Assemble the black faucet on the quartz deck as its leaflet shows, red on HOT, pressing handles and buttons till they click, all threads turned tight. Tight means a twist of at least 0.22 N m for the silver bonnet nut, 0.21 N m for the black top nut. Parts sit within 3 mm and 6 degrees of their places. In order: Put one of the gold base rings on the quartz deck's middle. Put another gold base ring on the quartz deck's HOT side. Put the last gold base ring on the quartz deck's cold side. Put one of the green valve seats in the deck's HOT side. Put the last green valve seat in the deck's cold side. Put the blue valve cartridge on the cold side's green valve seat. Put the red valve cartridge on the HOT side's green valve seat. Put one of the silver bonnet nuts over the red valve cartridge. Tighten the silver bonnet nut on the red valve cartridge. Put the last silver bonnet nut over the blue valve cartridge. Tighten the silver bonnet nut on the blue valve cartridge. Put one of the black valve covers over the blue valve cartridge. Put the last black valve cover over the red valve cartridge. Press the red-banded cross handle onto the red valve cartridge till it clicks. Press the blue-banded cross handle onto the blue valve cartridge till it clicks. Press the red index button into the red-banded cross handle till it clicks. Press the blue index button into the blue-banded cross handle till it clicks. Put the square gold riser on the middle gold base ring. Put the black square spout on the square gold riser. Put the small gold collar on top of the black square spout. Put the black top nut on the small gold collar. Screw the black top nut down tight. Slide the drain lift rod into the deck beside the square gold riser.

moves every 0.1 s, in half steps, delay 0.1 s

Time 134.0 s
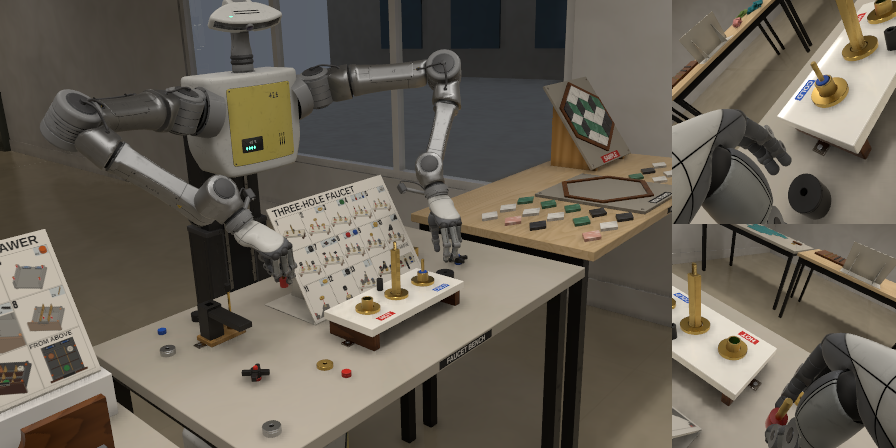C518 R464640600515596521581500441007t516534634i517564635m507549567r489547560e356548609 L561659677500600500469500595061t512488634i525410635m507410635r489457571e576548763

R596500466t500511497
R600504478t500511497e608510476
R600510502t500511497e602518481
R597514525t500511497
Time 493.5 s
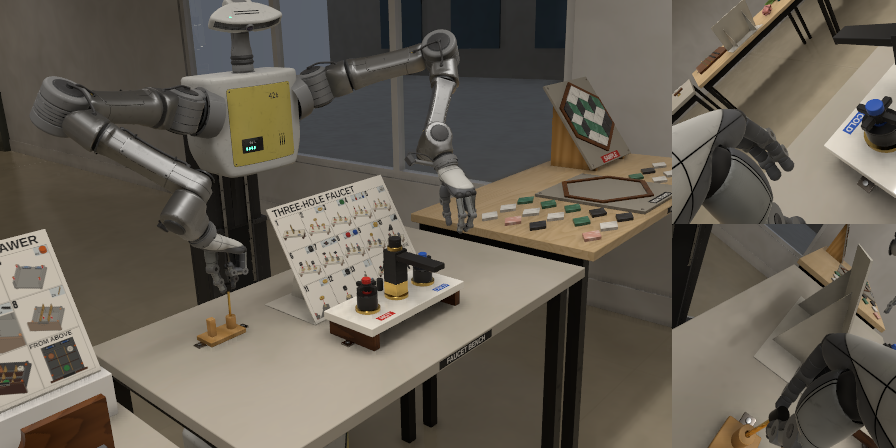C518 R427650617500600500567500574002t516537634i517565635m507547578r489543569e350541613 L569637670500600500455500589046t514480634i526418636m507418635r489456571e574535763

R498466502t501511497i501490497m500500497r500500497
R499460504t501510497m500500497r500500497
R501458504t501510497m500500497r500500497
R505456503t501510497m500500497r500501497e499478506
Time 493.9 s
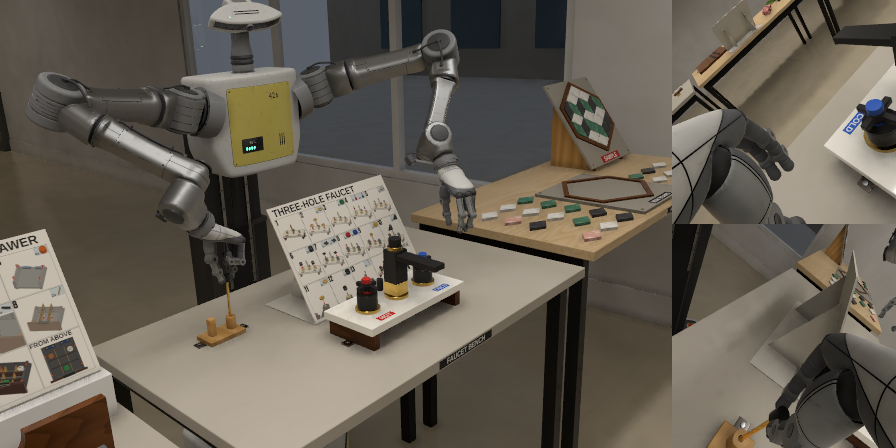C518 R427643617500600500567500574002t516538634i517565635m507547574r489543566e347539615 L569637670500600500455500589046t514480634i526418636m507418635r489456571e574535763

R513454504500498500500t501510497m500500497r500501497e503480504
R530444507500496500500t501510497m500500497r500501497
R547432513500494502500t501510497m500500497
R565428516500492502500t501510497m500500497r500501498
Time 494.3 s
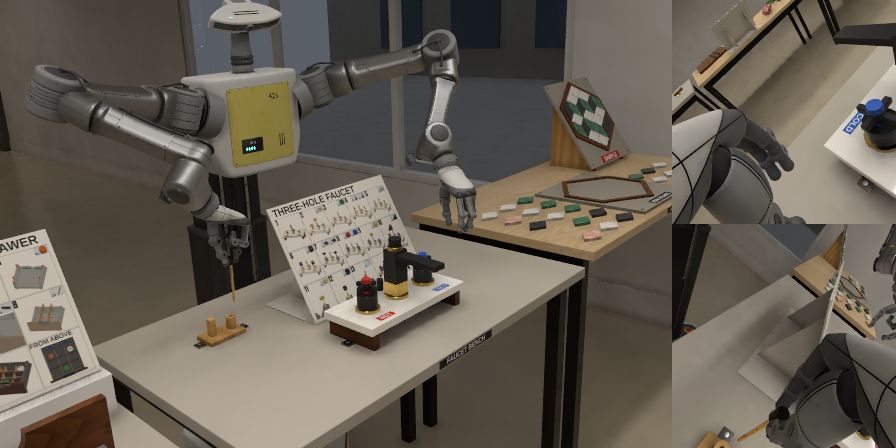C518 R432632618500600500566500575002t516538634i517565635m507548571r489545562e346535617 L569637670500600500455500589046t514480634i526418636m507418635r489456571e574535763

R582434519500488500500t501510497m500501498
R597452521500486500500t501510497m500501498r500502499e583490464
R605470521502486500500t501510497e601494461
R607486523502486500500t501510497e614500463
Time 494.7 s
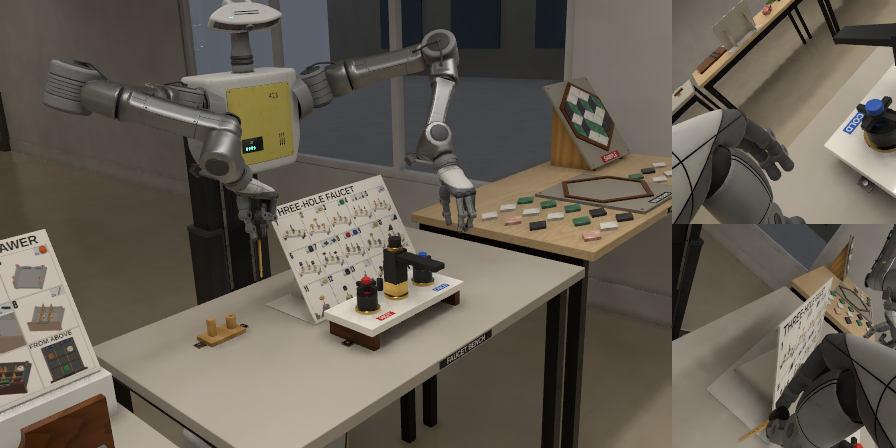C518 R450619621499600500559500581003t516538634i517565635m507549568r489546560e358532612 L569637670500600500455500589046t514480634i526418636m507418635r489456571e574535763

R607494523500486498500t501510497
R607496525500486498500t501510497
R607498525500486498500t501510497
R607500525500486498500t501510497e618516491
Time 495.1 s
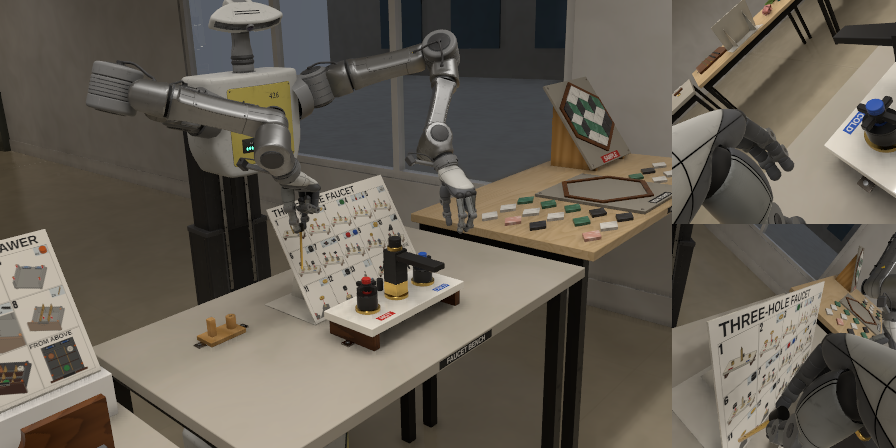C518 R474618625499600501549500587003t516538634i517565635m507549567r489547560e382533605 L569637670500600500455500589046t514480634i526418636m507418635r489456571e574535763

R607500523500486498500t501510497e619518499
R607502523498486498500t501510497e616526505
R605506523498486498500t500510497e616528514
R599516520499486496500t500510497e610536518
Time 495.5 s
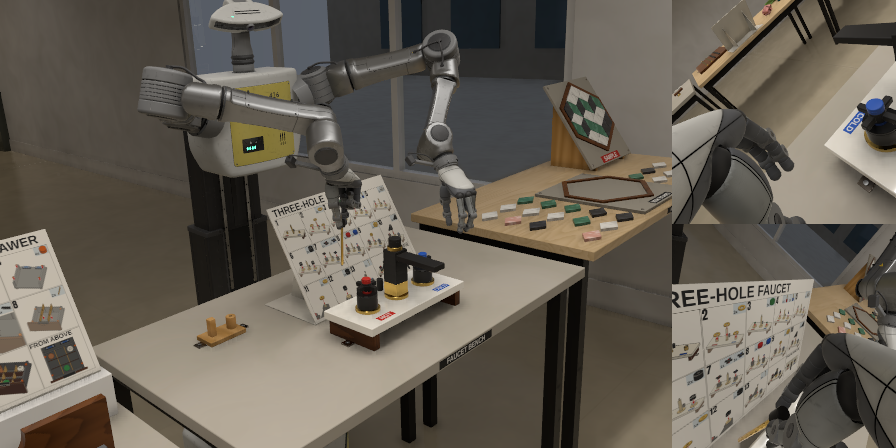C518 R498619630498600501539500592003t516538634i517565635m507549567r489547560e408537604 L569637670500600500455500589046t514480634i526418636m507418635r489456571e574535763

R588524518499488496500t500510497e599540522
R561530514500492498500t500510497
R536530508500496498500t500510497
R514530502t500510497
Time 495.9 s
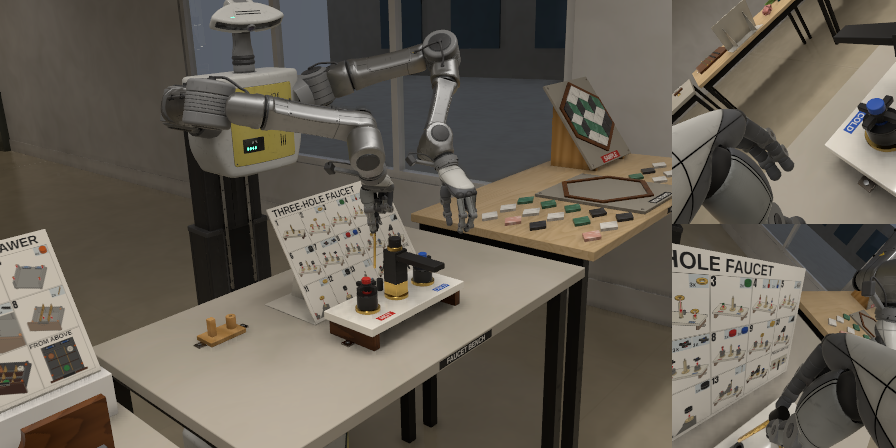C518 R516624634499600501532499595003t516538634i517565635m507549567r489547560e428544608 L569637670499600500455500589046t514480634i526418636m507418635r489456571e574535764

R500526500t500510497
R496516499498500498500t500510497
Rt500510497
Rt500510497
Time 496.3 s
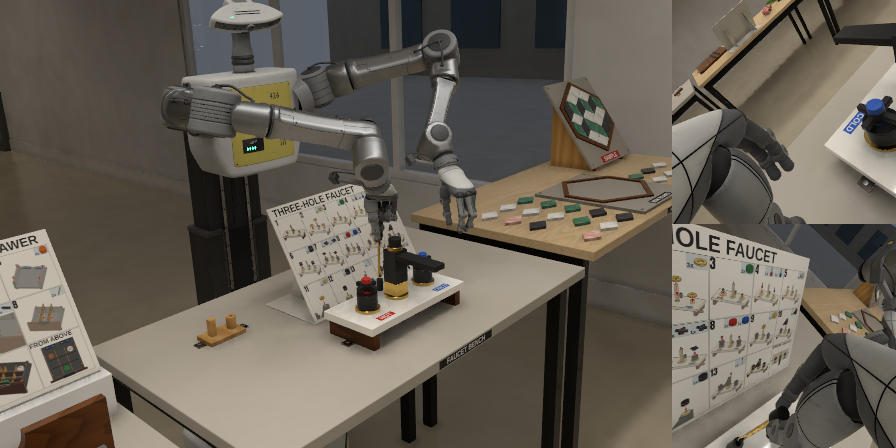C518 R517629634500600500532500595003t516538634i517565635m507549567r489547560e431548609 L569637670500600500455500589046t514480634i526418636m507418635r489456571e574534764

Rt500510497
Rt500510497
Rt500510497
R494496501t500510497
R494496499t500510497
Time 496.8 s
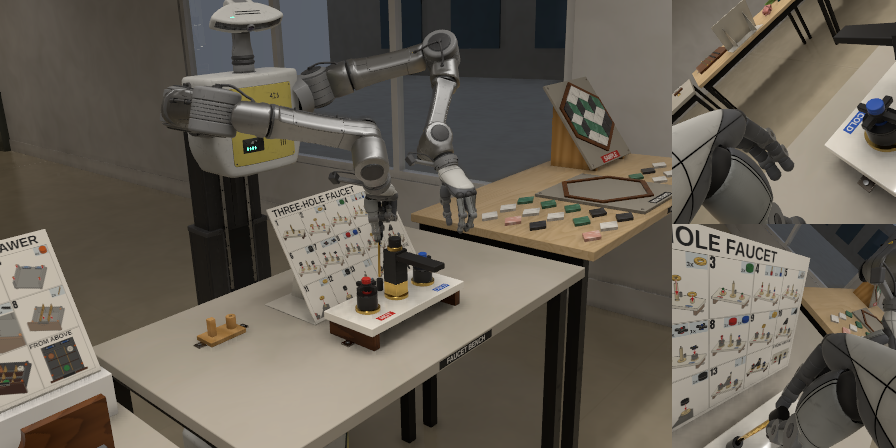C518 R517629634500600500532500595003t516538634i517565635m507549567r489547560e431548609 L569637670500600500455500589046t514480634i526418636m507418635r489456571e574535764

Rt500510497
Rt500510497
Rt500510497
Rt500510497
R496500501t500510497
R496502499501500496500t500510497
R496502499t500510497
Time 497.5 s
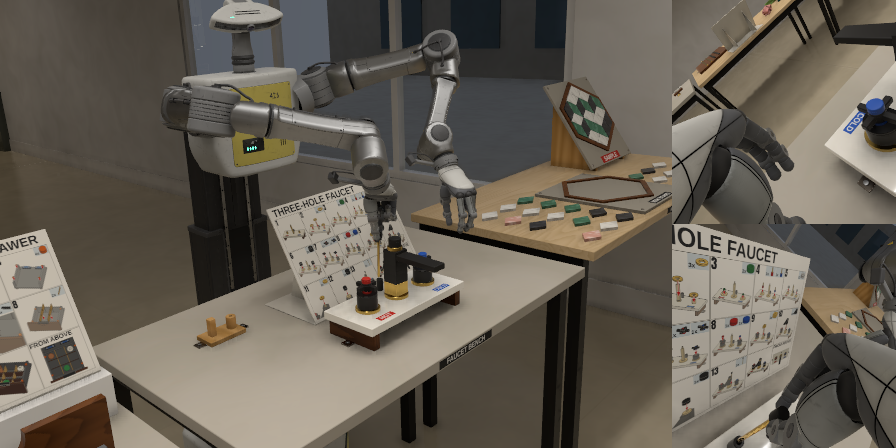C518 R517629633500600500532500595003t516538634i517565635m507549567r489547560e431548609 L569637670500600500455500589046t514480634i526418636m507418635r489456571e574535764

Rt500510497
R496502503t500510497
R496504503t500510497i502489497
R496506501t500510497
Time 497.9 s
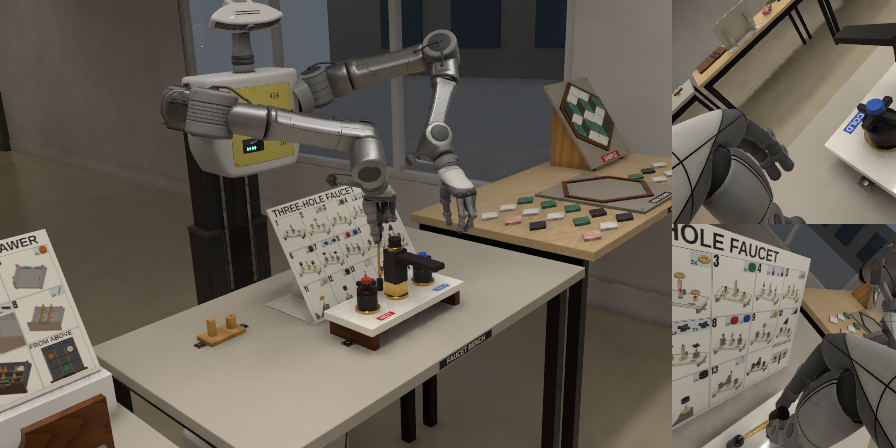C518 R517630633502600501532499595003t516538634i517565635m507549567r489547560e430549608 L569637670500600500455500589046t514480634i526418636m507418635r489456571e574535764

R498506500t500510497
R498504500t499510497
Rt499510497
Rt499510497
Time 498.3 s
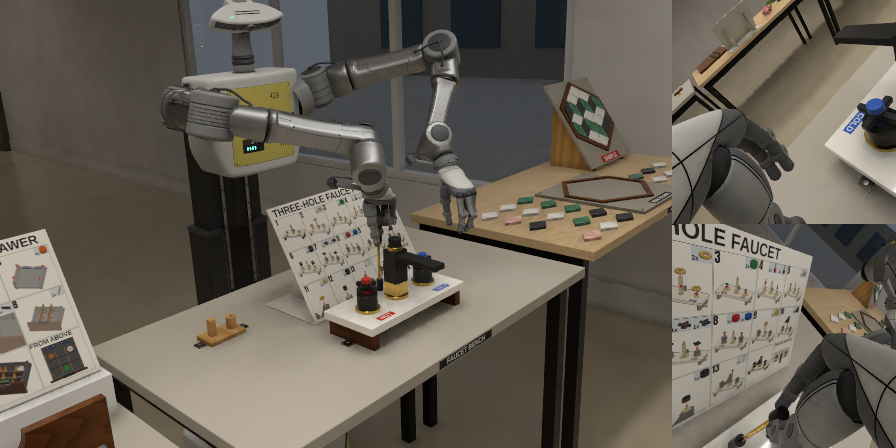C518 R517631633501600501532499595003t516538634i517565635m507549567r489547560e430550608 L569637670500600500455500589046t514480634i526418636m507418635r489456571e574535764

Rt499510497
Rt499510497
R496508501t499510497
R496526501t499510497e511514504
R498532502t499510497e511522504
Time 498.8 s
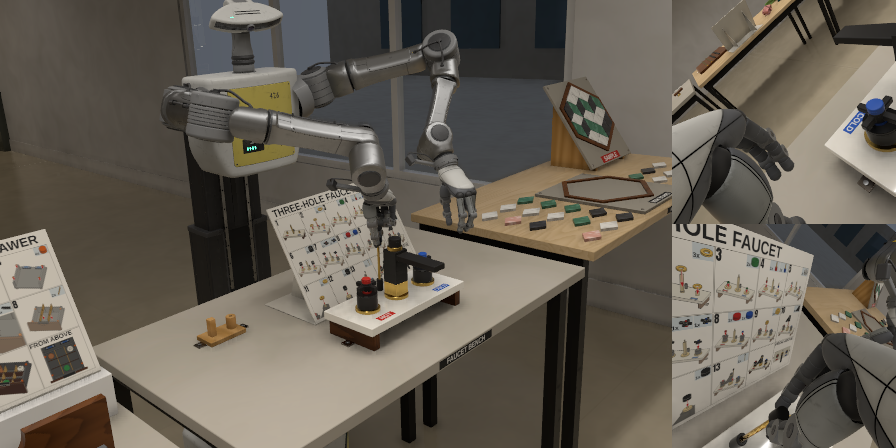C518 R516633633502600501532499595003t516538634i517565635m507549567r489547560e430550608 L569637670500600500455500589046t514480634i526418636m507418635r489456571e574535764

R498524502t499510497e511518504
R496514501t499510497e511514502
R496504501t499510497
Rt500510497
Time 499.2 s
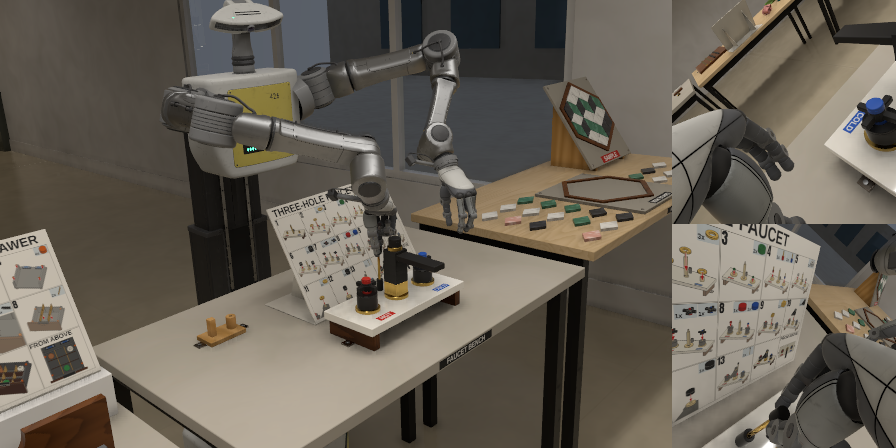C518 R517638633501600501532499595003t516538634i517565635m507549567r489547560e431553608 L569637670500600500455500589046t514480634i526418636m507418635r489456571e574535764

Rt500510497
Rt500510497
Rt500505498i501495498
Rt500501500i500499500
Rt500499500i500501500
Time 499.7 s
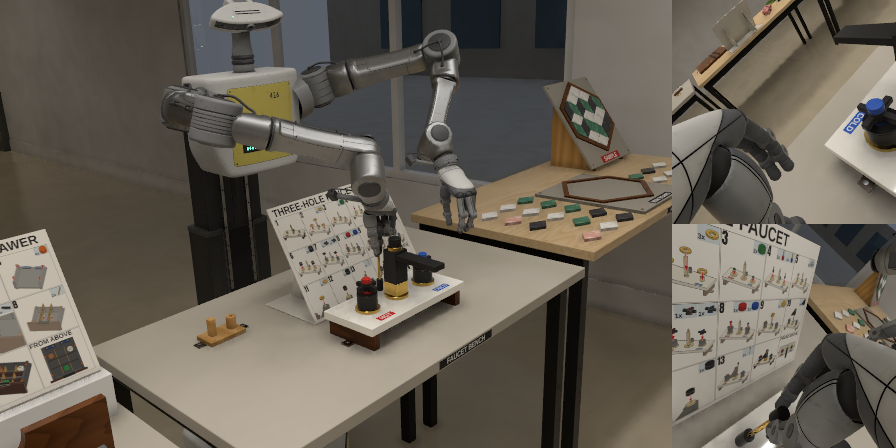C518 R516638633502600501532499595003t516537634i518565635m507549567r489547560e431553608 L569637670500600500455500589046t514480634i526418636m507418635r489456571e574535764

hold
Rt500499500i500501500
Rt500499500i500501500
Rt499495500i499505500m500500501
Rt498492500i499508500m500500502r500498505
Rt498489500i499511500m500498508
Rt498489500i499511500m500499505r500499506
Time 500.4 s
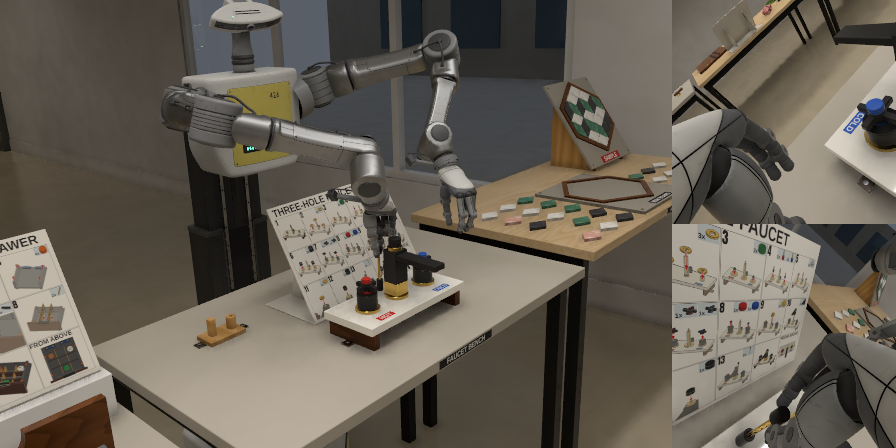C518 R516638633501600501532499595012t515532634i517571636m507549568r489546561e431553608 L569637670500600500455500589046t514480634i526418636m507418635r489456571e574534764

Rt498489500i500511500m500498508r500499506
Rt498489500i500511500m500500506r500499505
Ri500507500r500499504
Rm500501503
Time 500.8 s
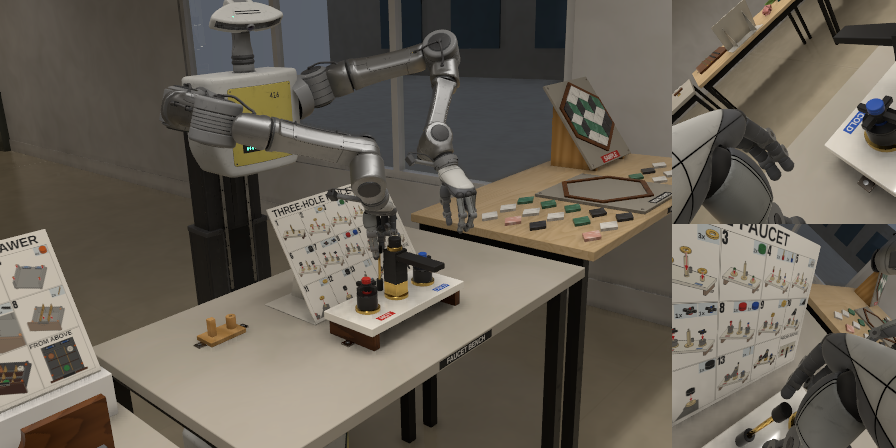C518 R516638633502600501532499595031t513518634i516585636m507546577r489544569e431553608 L569637670500600500455500589046t514480634i526418636m507418635r489456571e574534764

hold
Rt500499500
R498488500
R498468500
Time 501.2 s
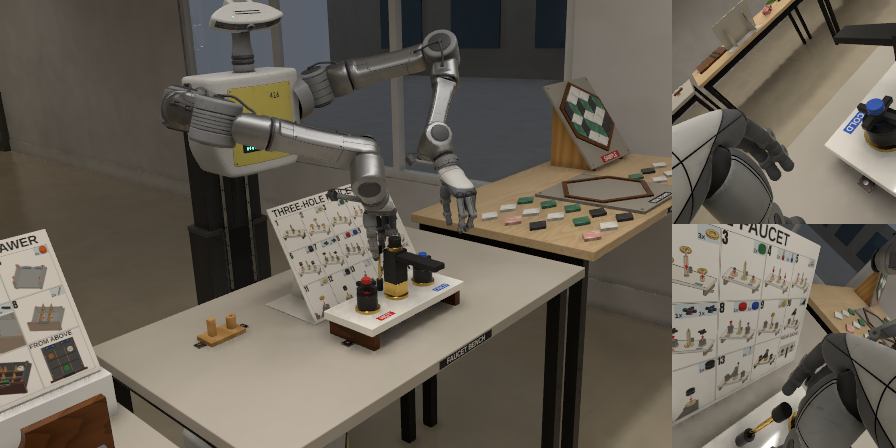C518 R516638633501600501532499595038t512513634i516588636m507547580r489544571e431553608 L569637670500600500455500589046t514480634i526418636m507418635r489456571e574534764

R494450499500502500500
R489438494500508500500
R486422486500516500500e471452495
R478408479500524500500e461438494
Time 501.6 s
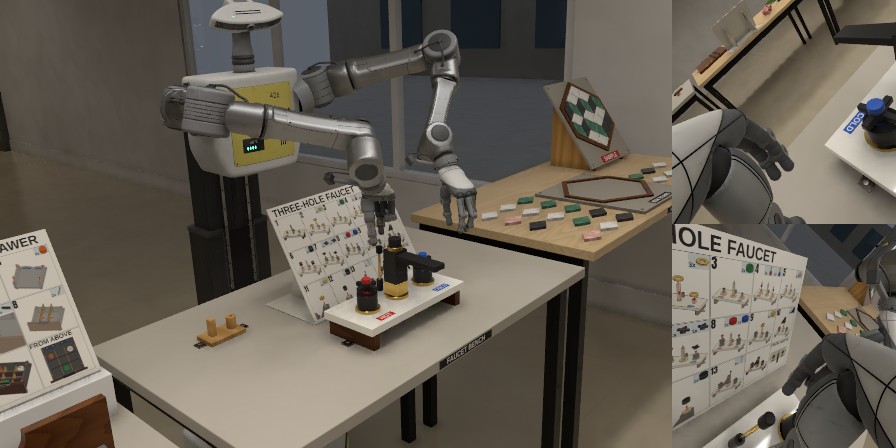C518 R515627632502600500536499593038t512513634i516588636m507547580r489544571e428547607 L569637670499600500455500589046t514480634i526418636m507418635r489456571e574534764

R476398476500528500500e453430498
R476394476500528500500e449436500
R476394476500530500500e452440504
R476394476502530502500e455442507
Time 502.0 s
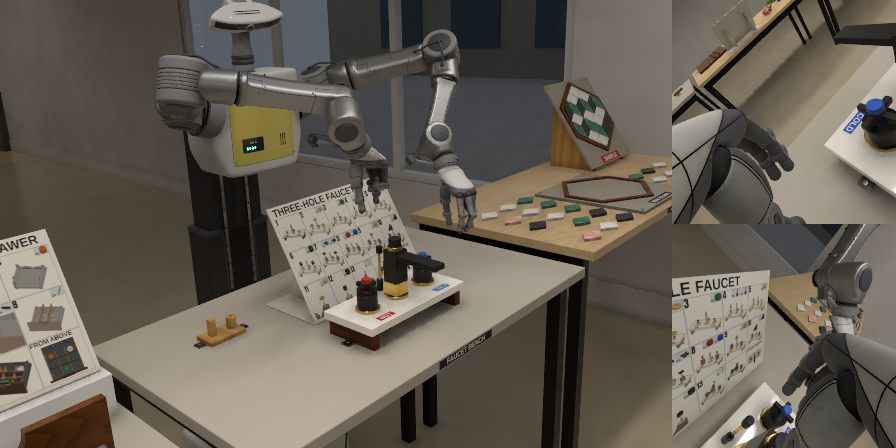C518 R511604626502600499554499584038t512513634i516588636m507547580r489544571e417532607 L569637670499600500455500589046t514480634i526418636m507418635r489456571e574534764

R476394476502528502500e457444511
R475394474500528500500e458446513
R473398474500530500500e458450515
R471404472500534502500e458452517
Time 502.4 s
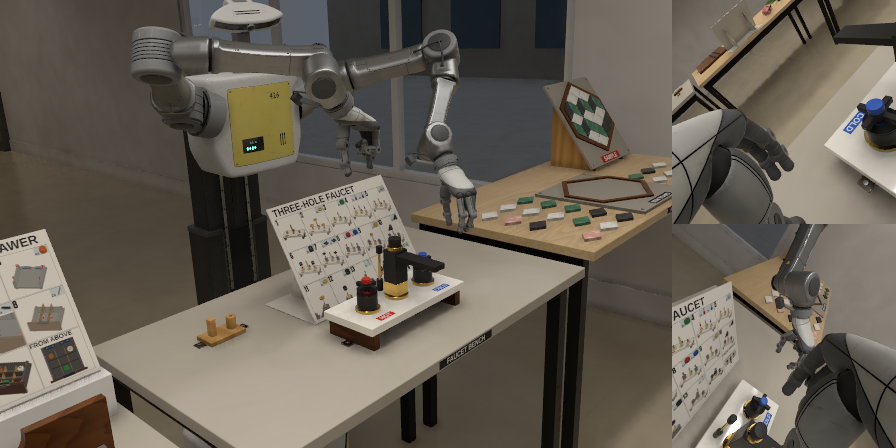C518 R506582621502600500572499570038t512513634i516588636m507547580r489544571e405518609 L569637670499600500455500589046t514480634i526418636m507418635r489456571e574534764

R471418468500536502500e458460517
R470440466500536500500e460466517
R470462466500536500500
R469480469500538500500
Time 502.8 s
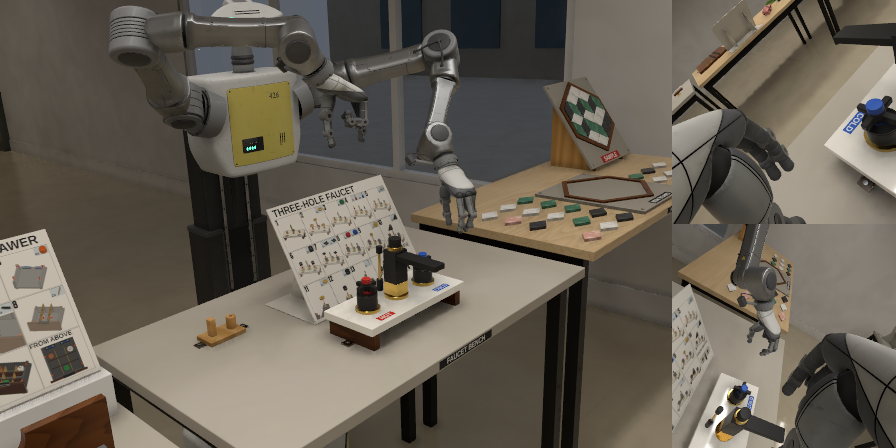C518 R500566613501600500588499548038t512513634i516588636m507547580r489544571e394508613 L569637670500600500455500589046t514480634i526418636m507418635r489456571e574535764

R469494469500538502500
R468502467500538500500
R469512469498538500500
R469526469498538500500e478486512
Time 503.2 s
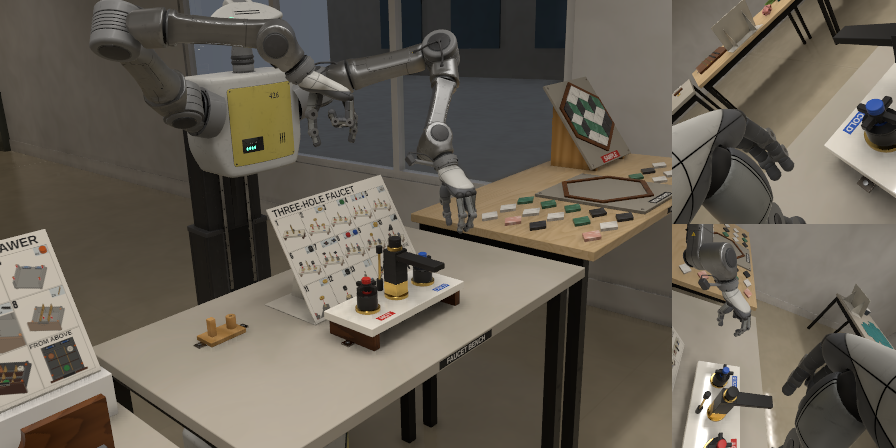C518 R493565606501600500598499520038t512513634i516588636m507547580r489544571e384505616 L569637670499600500455500589046t514480634i526418636m507418635r489456571e574535764

R471544468498536500500e483490509
R471560468500536500500e488496504
R469578469500538500500e494502499
R469592469498538500500e493526485
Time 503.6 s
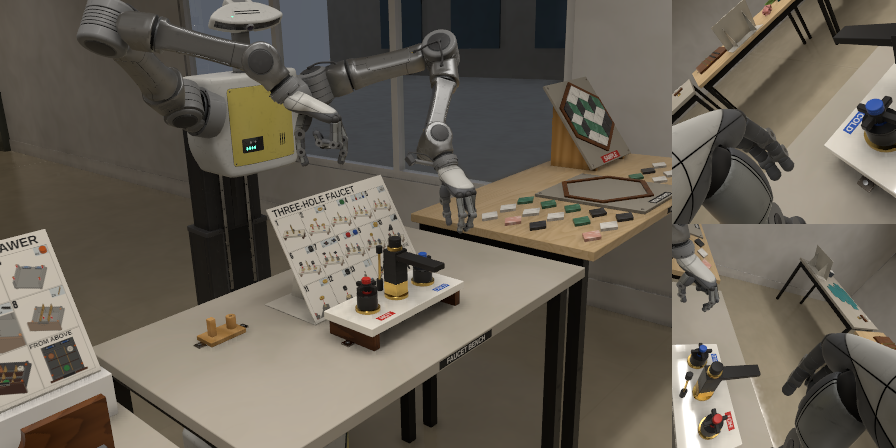C518 R487576598500600501600500492038t512513634i516588636m507547580r489544571e379503618 L569637670500600500455500589046t514480634i526418636m507418635r489456571e574535763

R469600469498536500500e489558469
R469602469500536500500e488570465
R469600471500536498500e493568469
R471596472498536498500
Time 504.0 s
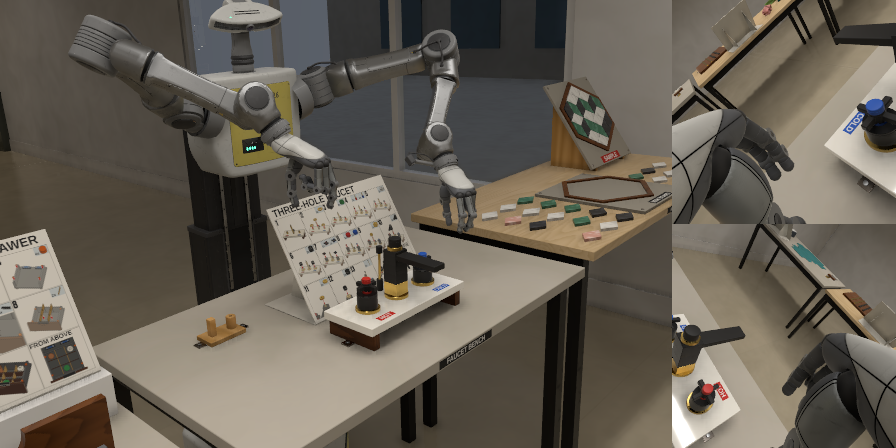C518 R480598591499600501593501464038t512513634i516588636m507547580r489544571e375512614 L569637670500600500455500589046t514480634i526418636m507418635r489456571e574535763

R476582476498530500500
R481560483500522500500
R489536492500514498500
R493514497
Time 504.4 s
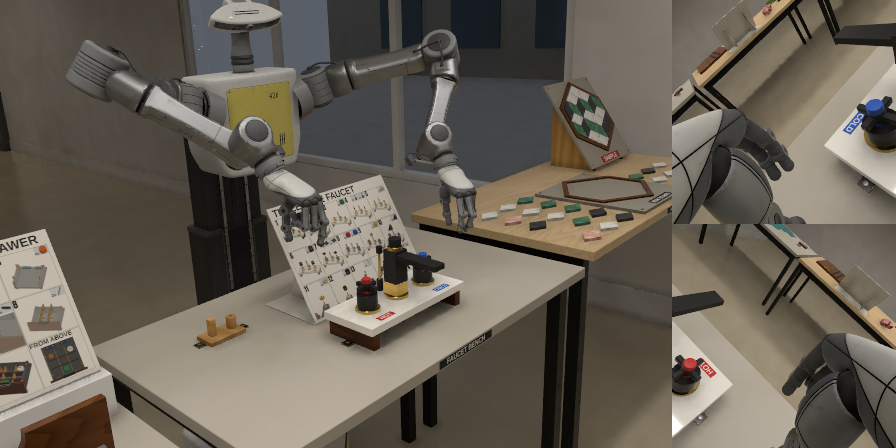C518 R476614586499600501584501446038t512513634i516588636m507547580r489544571e374524609 L569637670500600500455500589046t514480634i526418636m507418635r489456571e574535764

hold
hold
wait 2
R500498502
R503498504
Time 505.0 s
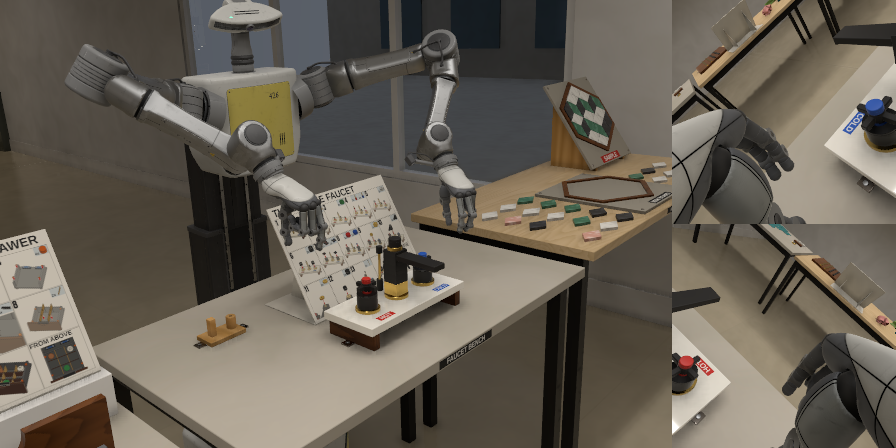C518 R475615586500600501584500445038t512513634i516588636m507547580r489544571e373526608 L569637670500600500455500589046t514480634i526418636m507418635r489456571e574535764

hold
hold
hold
hold
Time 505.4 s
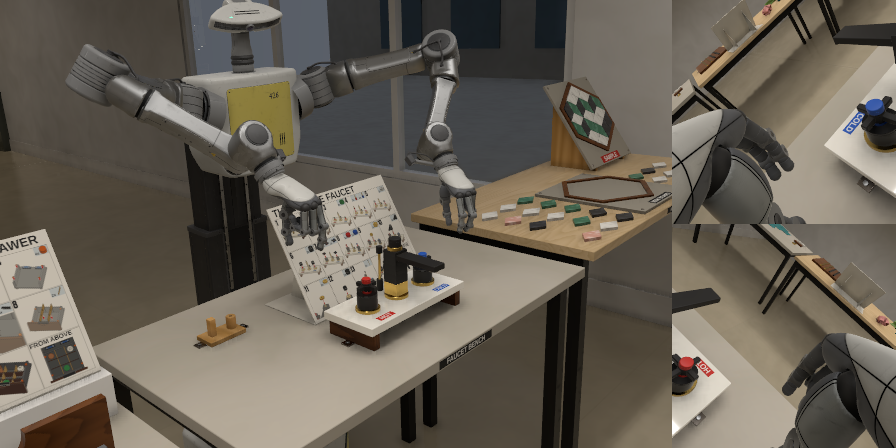C518 R476615586500600501584500445038t512513634i516588636m507547580r489544571e374526608 L569637670500600500455500589046t514480634i526418636m507418635r489456571e574535763

hold
hold
hold
hold
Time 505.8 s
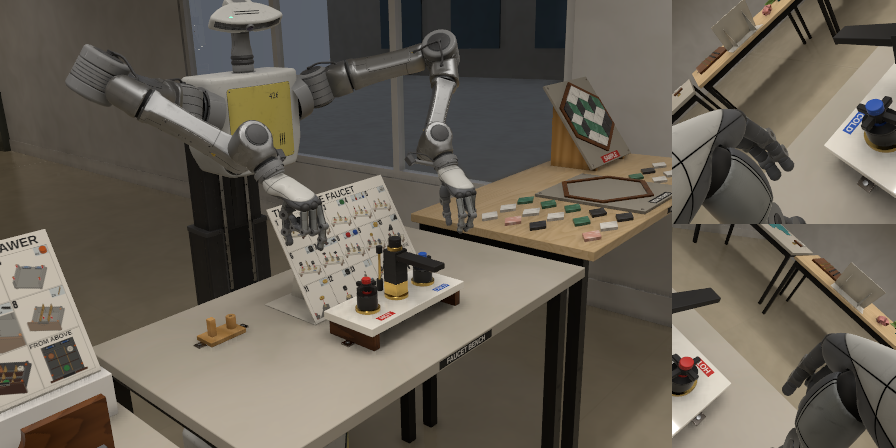C518 R476615586500600501584500445038t512513634i516588636m507547580r489544571e374526608 L569637670500600500455500589046t514480634i526418636m507418635r489456571e574535763

hold
hold
hold
hold
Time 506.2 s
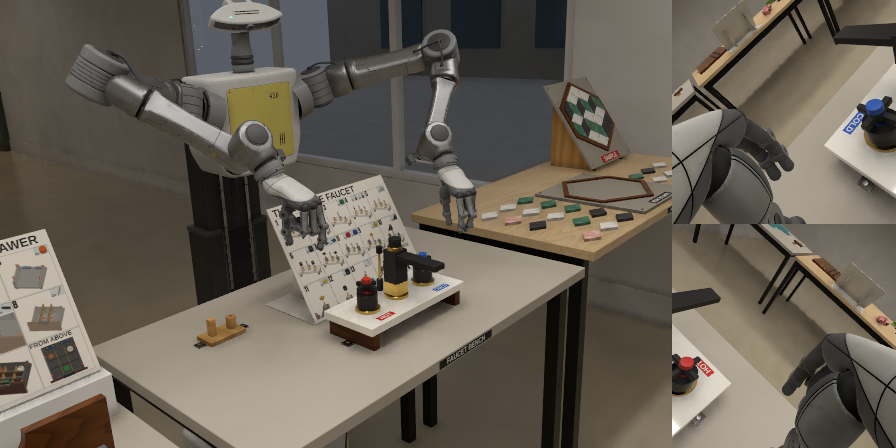C518 R476615586500600501584500445038t512513634i516588636m507547580r489544571e374526608 L569637670500600500455500589046t514480634i526418636m507418635r489456571e574535763

done
